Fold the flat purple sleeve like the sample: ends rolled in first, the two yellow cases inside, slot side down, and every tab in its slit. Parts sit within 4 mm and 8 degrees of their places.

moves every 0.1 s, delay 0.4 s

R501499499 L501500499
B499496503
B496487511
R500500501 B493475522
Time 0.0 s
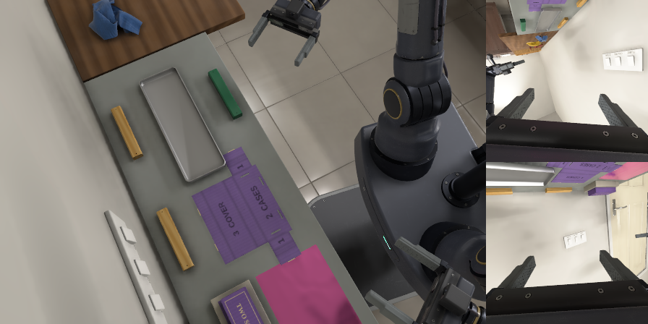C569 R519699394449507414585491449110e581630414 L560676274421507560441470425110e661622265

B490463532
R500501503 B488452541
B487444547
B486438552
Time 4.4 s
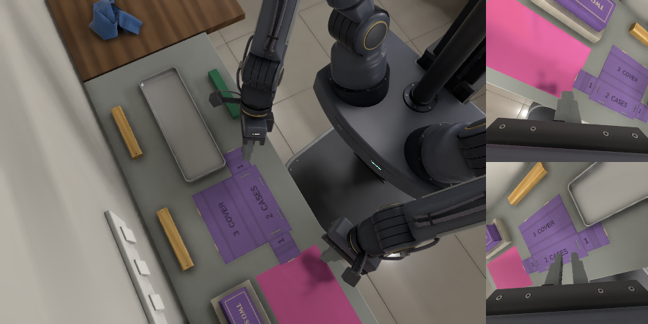C569 R503731343484591461488538592015e531625423 L545732284464593489429480568000e623623302

R499520495510489517500 L499519500498502500500
R501515498504495509500 L502515500
R501509500501498502500 L501509500
R501504501 L501504501
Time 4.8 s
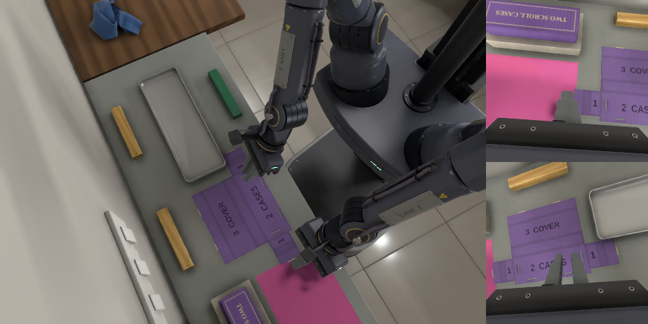C569 R504742335464590474461511591015e533626398 L531743282457587475454503589000e600626311

hold
hold
hold
hold
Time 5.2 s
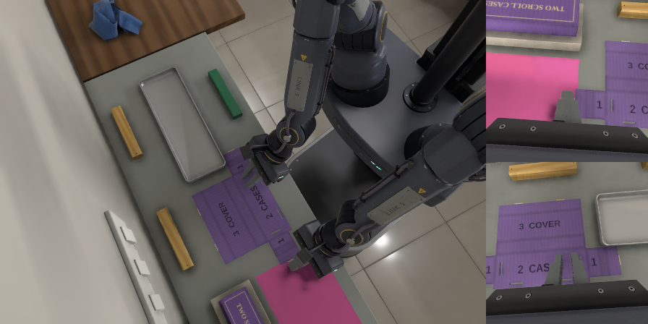C569 R504748334456587477453500588015e536629385 L531748282457587475454503589000e591629316

hold
L501499501
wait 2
R501508501 L501509502
R501516501 L501518503499500501500
R501518501500501500500 L501520502
R502514501 L500515501
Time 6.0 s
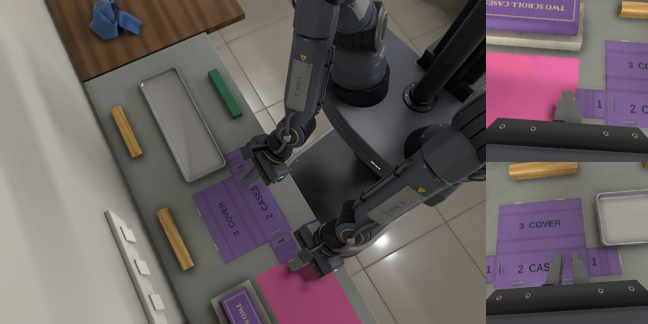C569 R504748334456587477453500588015e536629385 L531748282457587475454503589000e590629317

R502510500 L501508500
R502507500499500501500
R501506500
hold
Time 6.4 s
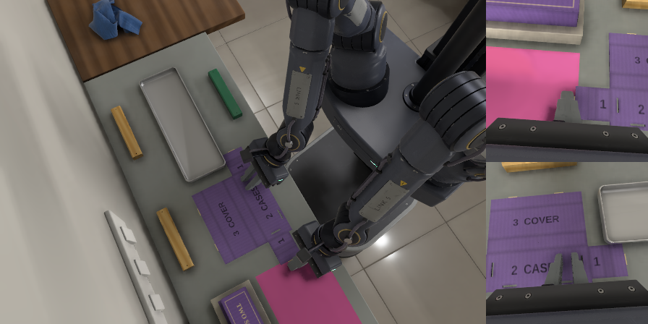C569 R504754334456587477454500589015e534632381 L531755283457586474454504589000e582634323

hold
L500501503
L499500505
L498499505
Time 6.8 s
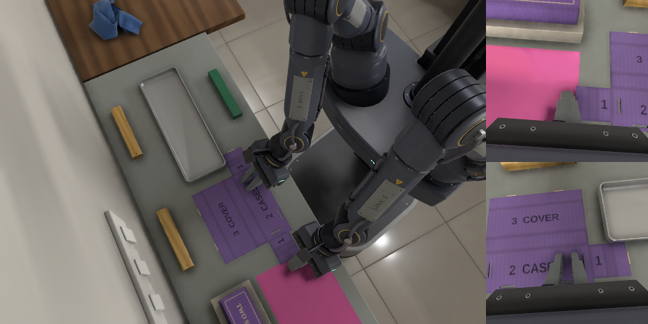C569 R504755334454586476454500589015e533633379 L531756283456586474454503589000e579635325

L499498504
L499495503
L499492503
L498491505
L496491508
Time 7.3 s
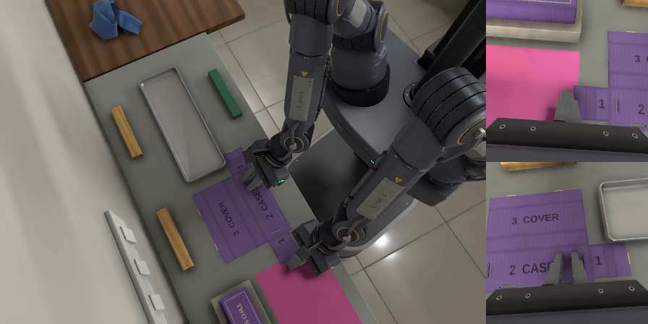C569 R504755334454586476454500589015e533633379 L531755284456586474454504589000e579635326

L495492511
L494493513501501501500
R501506500 L493497514502501501500
L495502511503501501500
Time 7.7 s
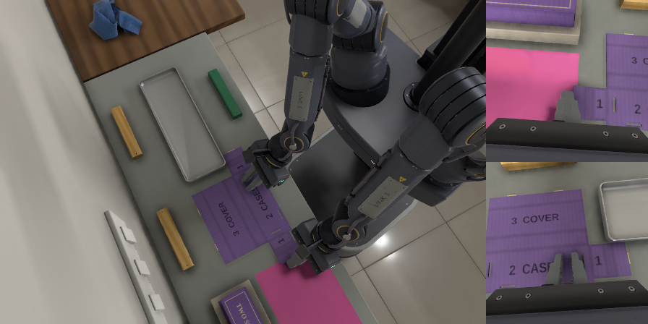C569 R504755334454586476454500589015e533633379 L530753284457586473453504588000e582633325

L501503501506501502500
L506502490510500504522
L507499488512500505500
L503492495512500506500
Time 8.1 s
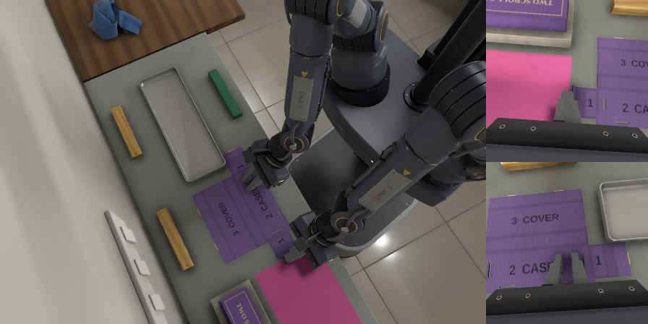C569 R504755334454586476454500589015e533633379 L529750287456586474454503588000e584631326

L501492501513500507500
L497498507513500507500
L495505509512500507500
L496511509508501504500
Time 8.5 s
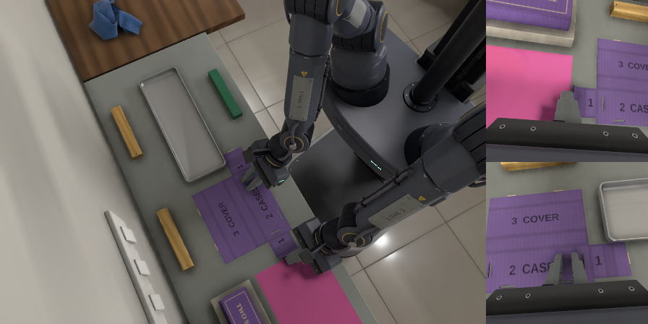C569 R504755334454586476454500589015e533633379 L530750286452586485454490588000e592631309

L498512508502501501500
L497507510495500497500
L496503511489500494500
L496503508485500493500
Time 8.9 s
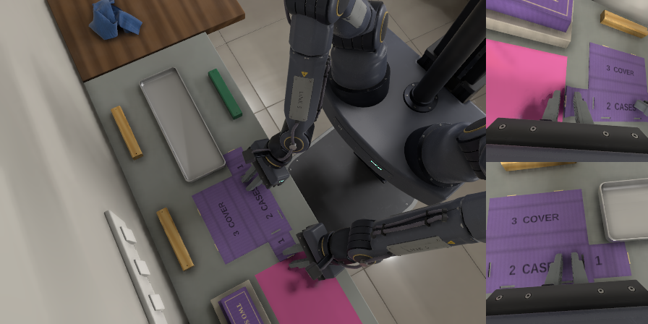C569 R504755334454586476454500589015e533633379 L528750287443582500456470585022e605636289

L497503504486500494500
L499501501491500496500
hold
hold
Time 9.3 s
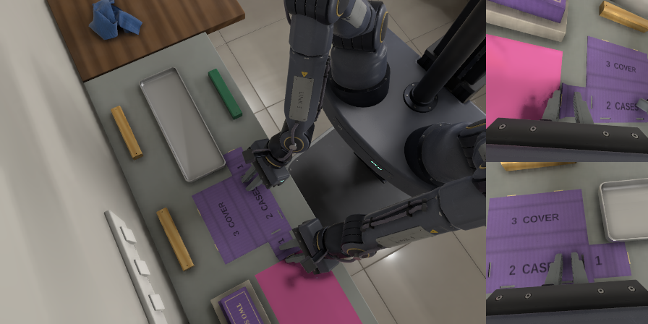C569 R504755334454586476454500589015e533633379 L527753291446584496456476586022e594634299

L500499500500499500494
hold
hold
hold
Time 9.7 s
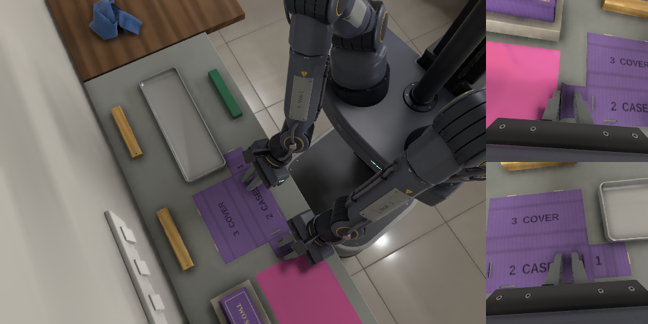C569 R504755334454586476454500589015e533633379 L526754292451586485455490589022e585633316

hold
L501500501500501500494
hold
L501500500500500500497
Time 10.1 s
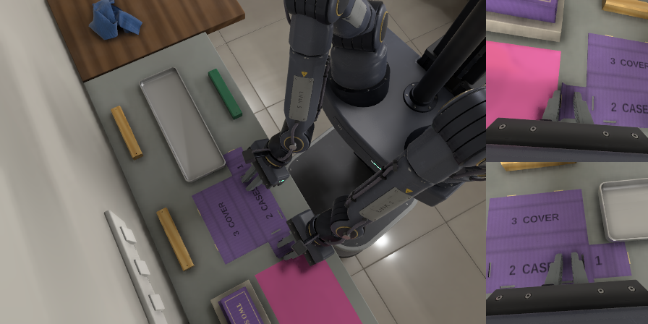C569 R504755334454586476454500589015e533633379 L526754292452586484454490588022e585633317

L500499500
L500499501500500500497
hold
hold
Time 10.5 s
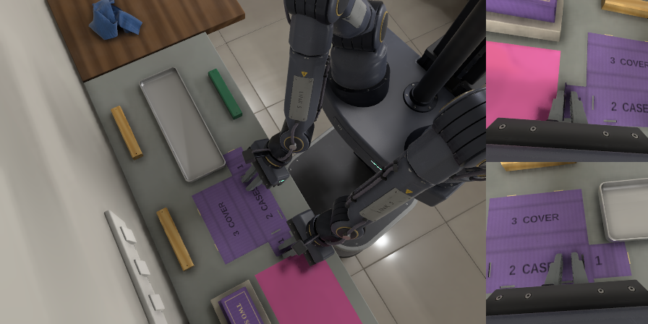C569 R504755334454586476454500589015e533633379 L526754292451586485454490588010e585633316

L499498503499500500500
L499494504494500497500
L498491506489500495504
L496492509487500494500
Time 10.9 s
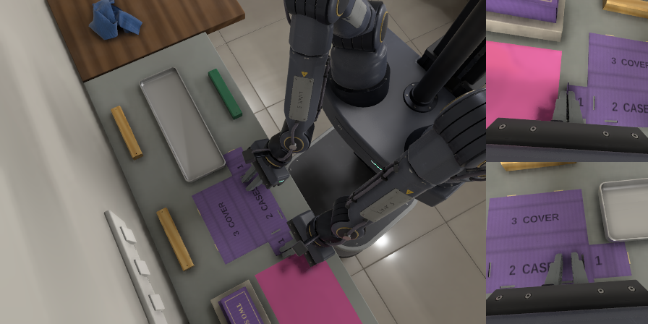C569 R504755334454586476454500589015e533633379 L527754291452586484454490588001e585633316

L495495511488501494500
L495498511488501494500
L496497509490500495500
L497492507
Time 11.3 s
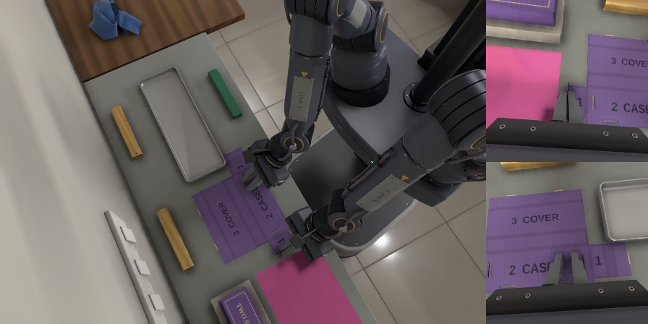C569 R504755334454586476454500589015e533633379 L526752292456587476453500589001e583632326

L497488507
R501506500501500499500 L496488509
L495490510
L497494506499501500500
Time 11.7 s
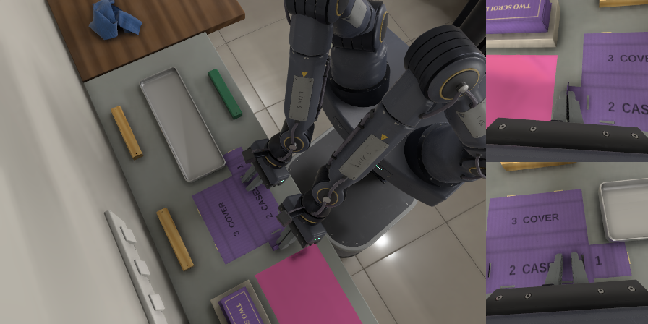C569 R504755334454586476454500589015e533633379 L525751295464585462454520587001e579635346

hold
hold
hold
hold
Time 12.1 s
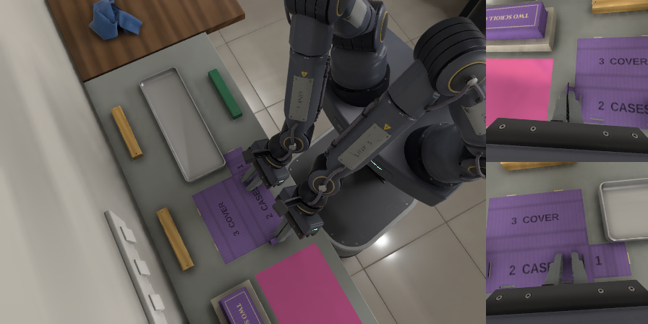C569 R504755334454586477454500589015e533633379 L523746298464585461454521587001e582633346

L501499501500500501518
hold
hold
L501499500
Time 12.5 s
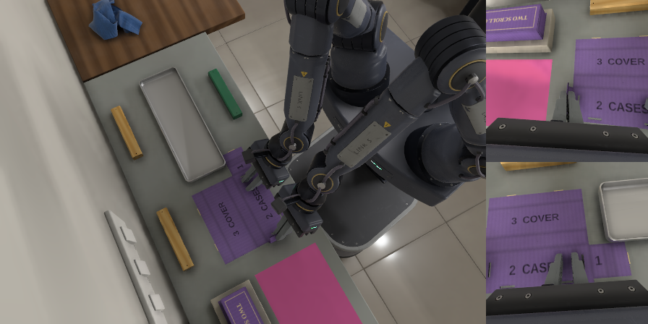C569 R504755334454586477454500589015e533633379 L523746299464585461455521587001e582633346

hold
hold
hold
L504495494505500502500
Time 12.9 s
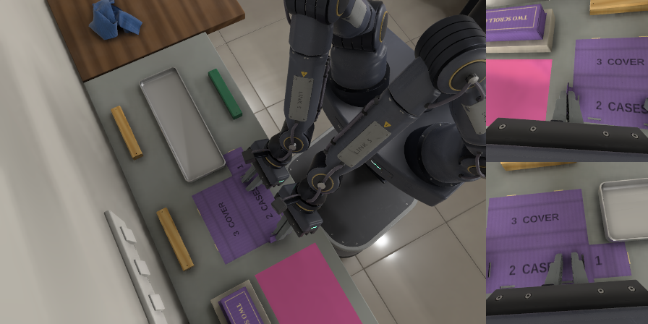C569 R504755334454586477454500589015e533633379 L523746299464585461455521587004e582632347

L509487484512500506500
L513487475516500508500
L515494472515500508500
L514501474514500507505
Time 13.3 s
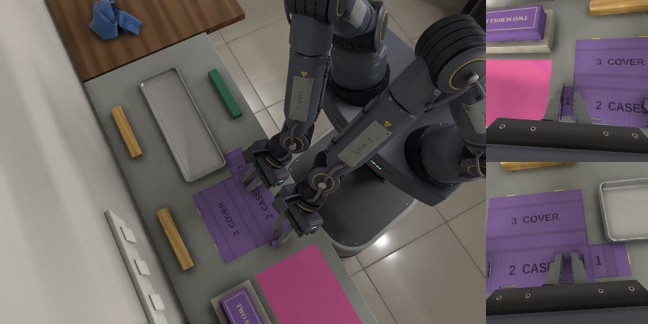C569 R504755334454586477454500589015e533633379 L523745299463585461455520587019e582632347

L510508483514500507500
L506514490514500508500
L499513503515500508500
L491506519517500509500
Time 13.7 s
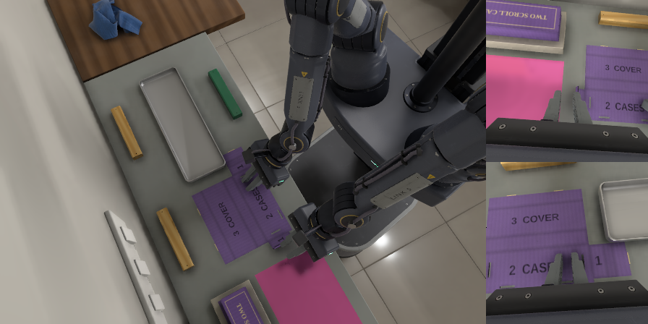C569 R504755334454586477454500589015e533633379 L528742289454586479454497589019e594626320

L486503528514500507500
L485509530
L488515527499500499500
L492516520491500495500e456493547
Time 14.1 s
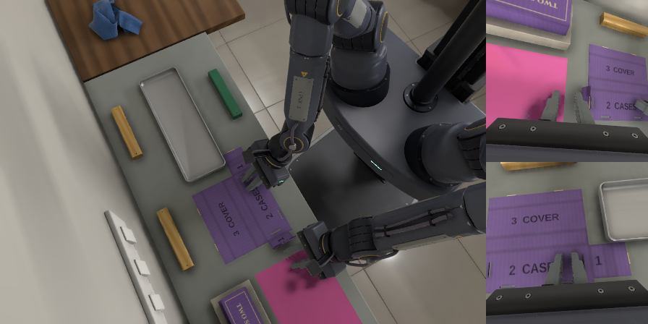C569 R504755334454586477454500589015e533633379 L529746286446584495455476586024e605633294

L496512512486500493500e458491560
L497508507484500492500e462492570
L497504506484500492500e469496573
L497502505485500492500e476501570
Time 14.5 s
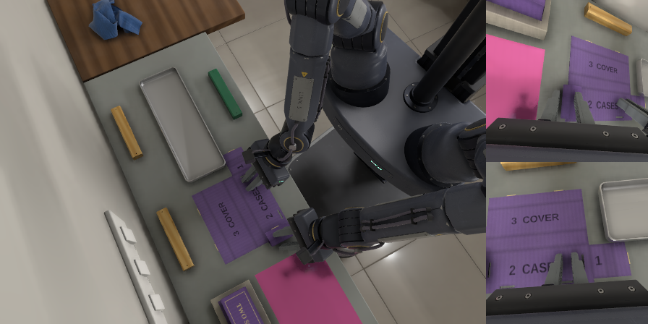C569 R504755334454586477454500589015e533633379 L523750297441581504457464583024e599636292

L498500504487500494500e482504560
Le490504535
L500500500498499499500
hold
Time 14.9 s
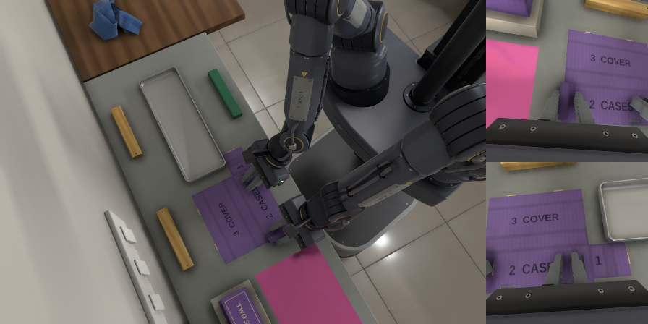C569 R504755334454586477454500589015e533633379 L522754301451586484454490589025e584633318

L500500500500500500497
L500500500500500500496
L500500500500500500508
hold
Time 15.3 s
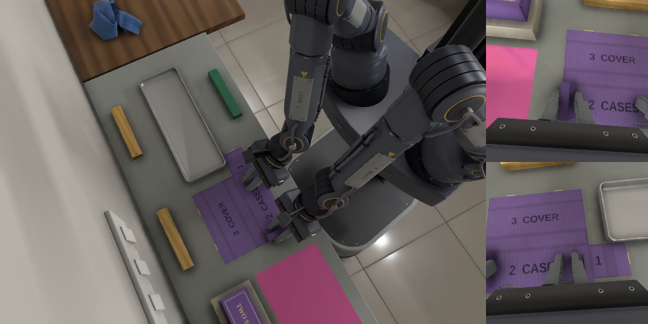C569 R504755334454586477454500589015e533633379 L521754302455586477454500589025e579634335

L500500500500500500497
L500502500
L500503500
hold
L500502501500501500497
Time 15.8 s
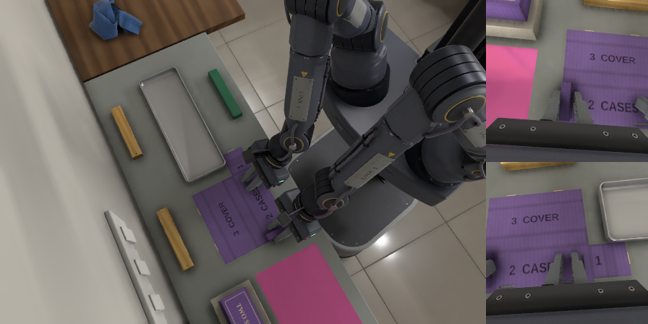C569 R504755334454586477454500589015e533633379 L521754302455586477454500589021e579634335

hold
L500501502500500500497
hold
hold
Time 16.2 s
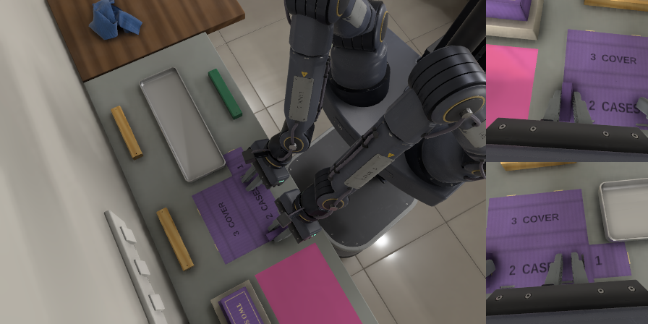C569 R504755334454586477454500589015e533633379 L521754302455586477454500589019e579635335

hold
R501493502501500499496 L500501502501501500496
R499481506 L500502502
R493480520 L501505502500500500500
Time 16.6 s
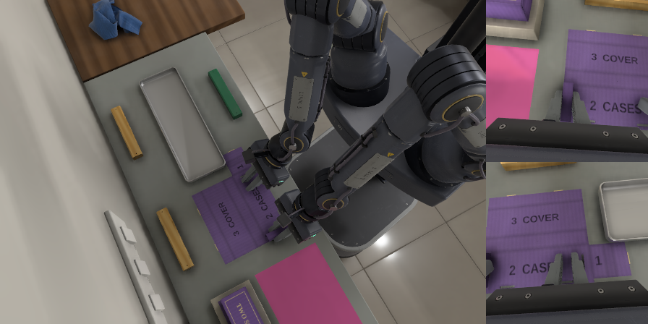C569 R504755334454586477454500589015e533633379 L521755302455586476453501589016e579635335

R488488536501500500500 L501508502
R485496543501500501497 L501510502
R484498544 L501511502
R486500539501500501497 L501508502
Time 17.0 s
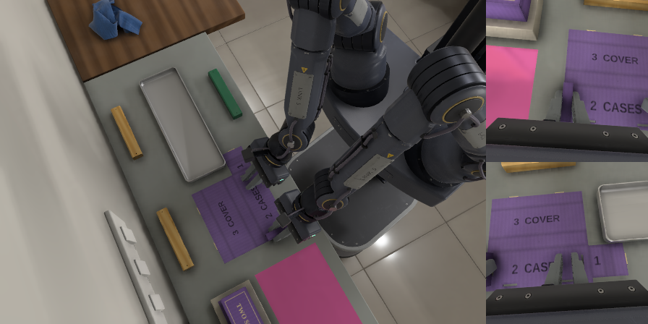C569 R504752335455586477454499589014e535631382 L521755302455586477454500589015e579635335

R489500534 L502502501
R492500525 L504501502
R494499518501500500500 L506501503
R498499509 L508501505
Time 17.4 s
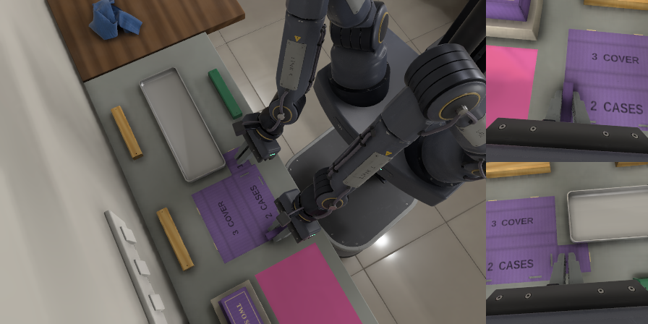C569 R498749351454586478454498589005e532627395 L521755302455586476454501589016e578636336

L509501505
L508501504
L507501503
hold
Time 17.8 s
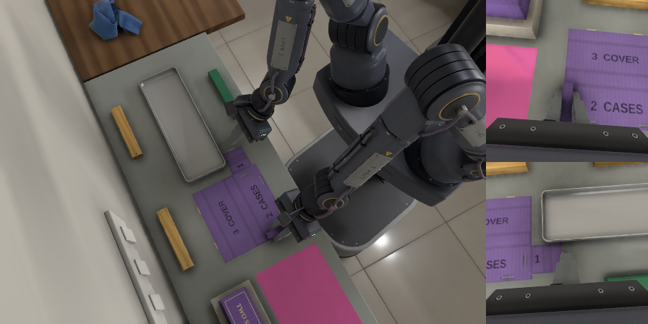C569 R494749362454586479454497589000e530626403 L521755302455586476454501589015e578635336

hold
hold
hold
hold
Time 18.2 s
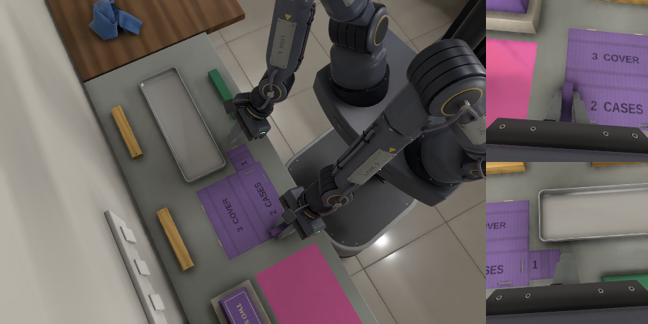C569 R494749363454587480454497589000e530626404 L524755304455586476454500589015e579634338

R502500500
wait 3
R500508502 L502505500
R500516503500501501500e484511490 L502509500
R500518502 L502510500
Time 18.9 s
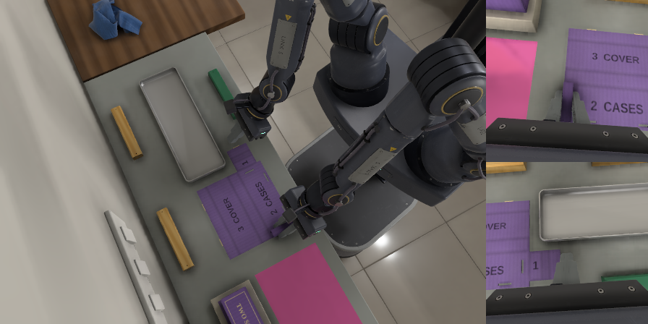C569 R494749363454587480454497589000e530626404 L524755304455586476454500589015e579634338

R500513500
R500507500
hold
hold
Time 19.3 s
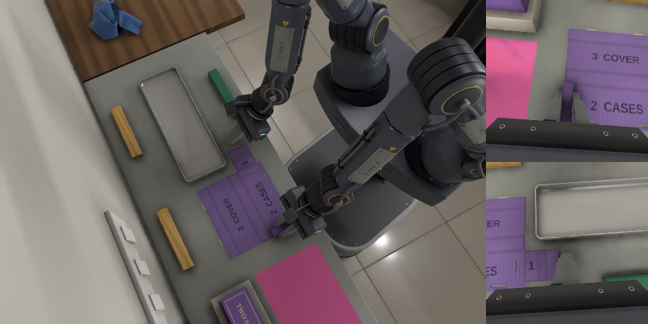C569 R494753364454586480455496589000e526628402 L524755304455586476454500589015e579635338

R502501498
R502500496
R503499495500500499500
R502498495
R501495498
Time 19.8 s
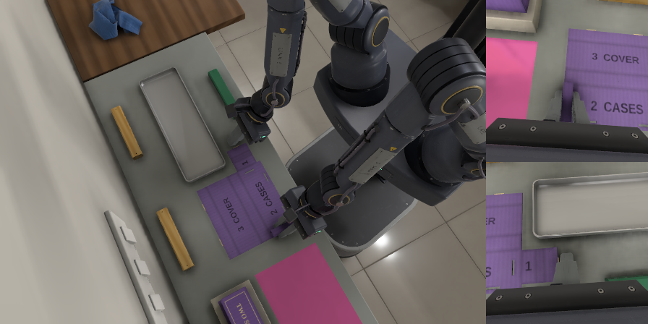C569 R494756364453586480455496589000e523631400 L524755304455586476454500589015e579635338

R501492499
R503491496
R504492493
R505493491
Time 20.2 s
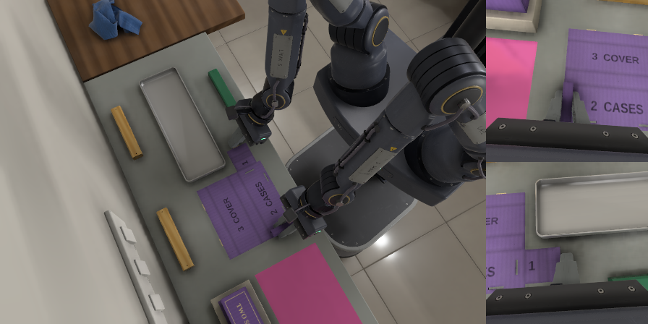C569 R494756362454586480455496589000e524631399 L524755304455586476454500589015e579635338

R506494489
R507498487498499499500
R506501489497499499500
R500502499494499497500
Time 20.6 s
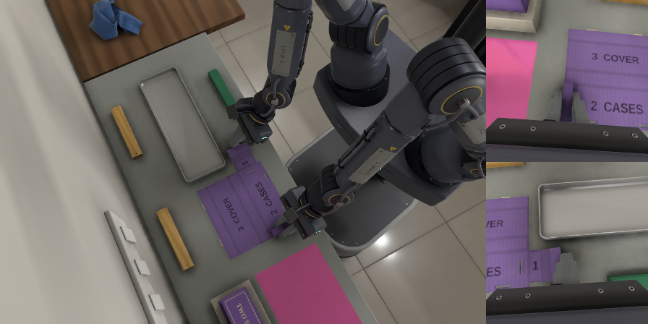C569 R495753362453586481455496589000e527628399 L524755304455586476454500589015e579635338

R495500510491500494522
R495497512487500492500
R498494504484500492500
R503497496484500492500
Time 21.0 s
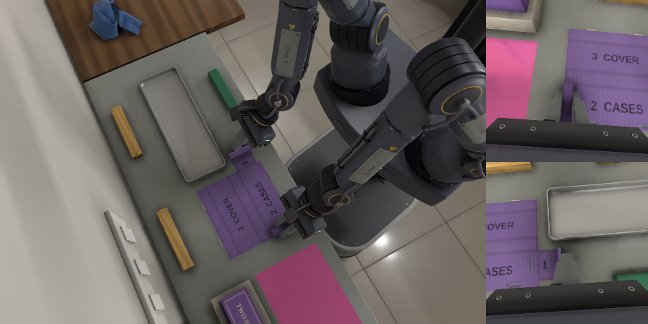C569 R497750358453586479455498589000e529627399 L524755304454586476454500589015e579635338

R505504490486500493500e473521538
R505510490490500495500e470526528
R503511494e476522514
R504507493503500502500e489508491
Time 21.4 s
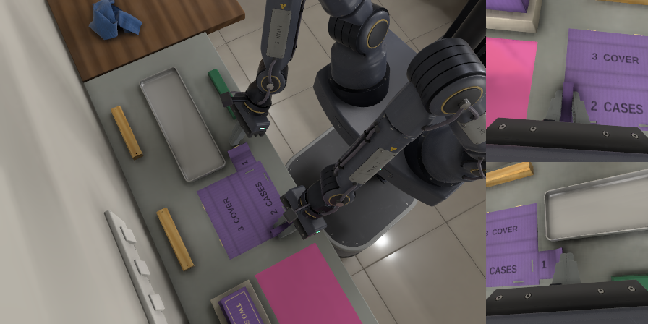C569 R495749361462585464456518588006e524629415 L524755304454586476454500589015e579635338

R505502491510499505500e501496471
R505502491514500507500e506493461
R504505495515500508500e505496459
R502505498511500505500
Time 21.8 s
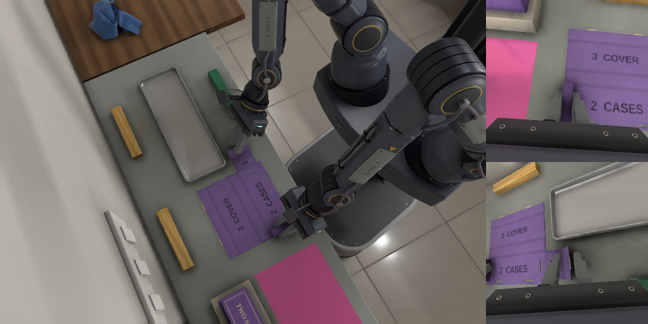C569 R497752358468582452458533584022e514637426 L524755304454586476454500589015e579635338

hold
R500500500
R501500500500500500494
hold
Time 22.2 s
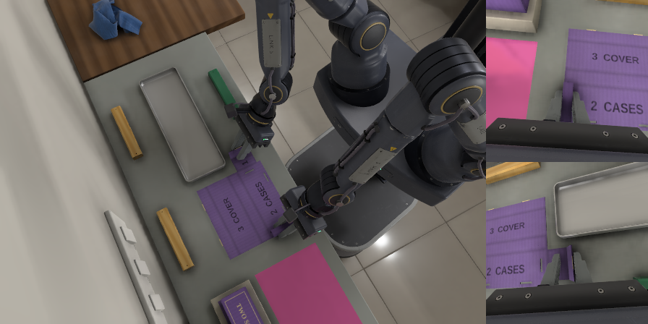C569 R498754355461585466456515588022e515636413 L524755304454586476454500589015e579635338

hold
hold
R500499499500500500494
hold
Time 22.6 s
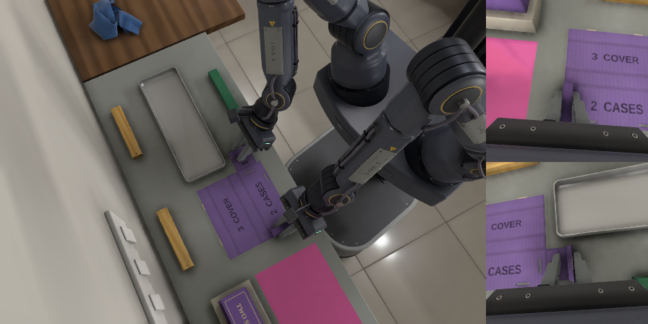C569 R498754355459586470455510589022e515635409 L524755304454586476454500589015e579635338

R500499500500500500497
hold
R501500500500500500497
hold
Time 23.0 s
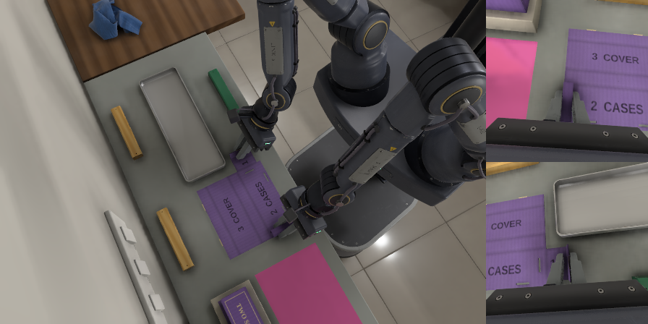C569 R498754355459586470455510589010e515635409 L524755304454586476454500589015e579635338

R501499500500500501500
R501495498505500503500
R501491497510500506500
R503491494512500507504
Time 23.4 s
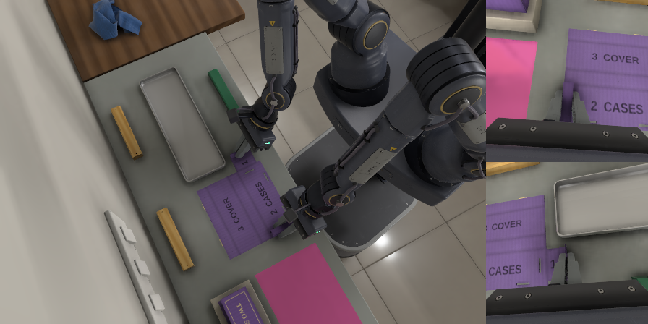C569 R498754355459586470455510589002e515635410 L524755304454586476454500589015e579635338

R504494492512501507500
R505497490512500507500
R505498489511500506500
R505494491507500504500
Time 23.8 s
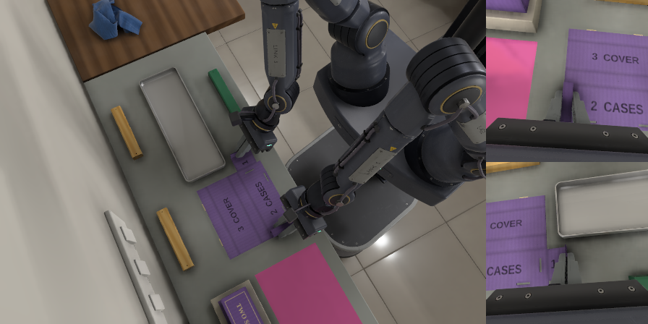C569 R498753354456587476455502589002e518633406 L524755304454586476454500589015e579635338

R504488492
R504487491
R505489490
R504493493
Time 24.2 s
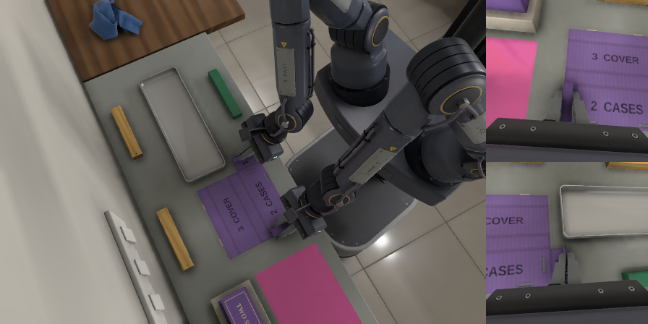C569 R500751352448585492456481588002e522633394 L524755304454586476454500589015e579635338

hold
hold
hold
R500499500500500501518
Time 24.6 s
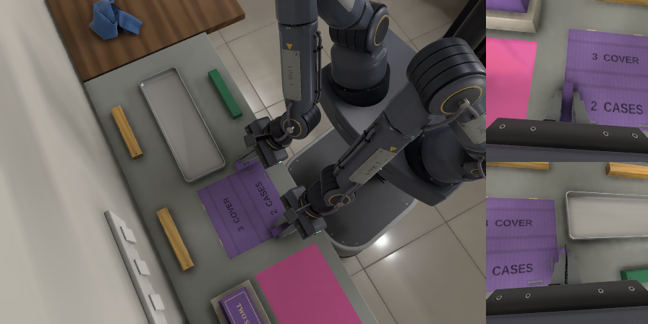C569 R501747349447585494456479587002e524632394 L524755304454586476454500589015e579635338

hold
hold
hold
hold
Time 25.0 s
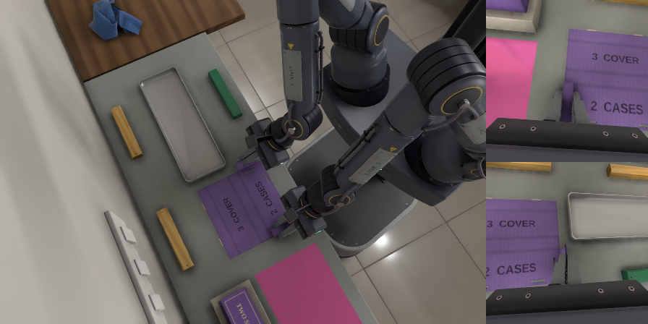C569 R502746347447585494456479587002e525631394 L524755304454586476454500589015e579635338

hold
R498496505496500498500
R492488516489500494500
R487487526483500492500
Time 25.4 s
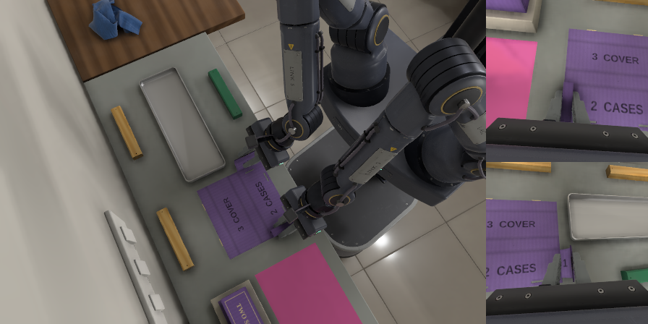C569 R502746347447584494456479587020e525631394 L524755304454586476454500589015e579635338

R484493533481500491500
R487504528482500491505
R492513516484500492500e486510535
R500516503484500492500
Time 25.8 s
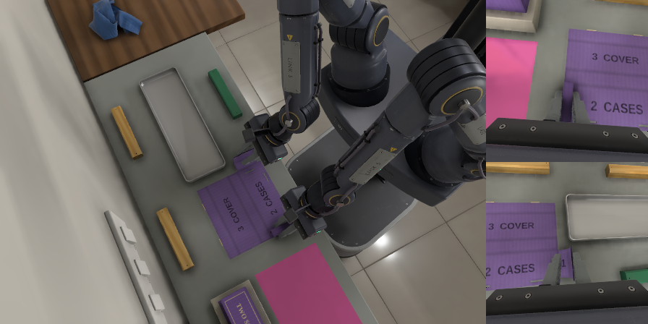C569 R501744350450586488456486589020e525629401 L524755304454586477454500589015e579635338

R508510486483499492500
R514505473484499492500e469529523
R515507469491500496500e466532509
R513512473499501500500e469527488
